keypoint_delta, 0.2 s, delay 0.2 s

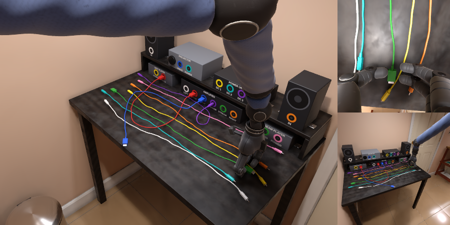R 287 769 702, 3 100 1, 66 -3 75, 26, tips 0 -25 159, 15 23 160, -15 24 160. Base. Camera 775, 1 60 80, 100 -1 0

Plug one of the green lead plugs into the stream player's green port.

R496503513512499484518499491t500500501i500500500m500500500 B500500500
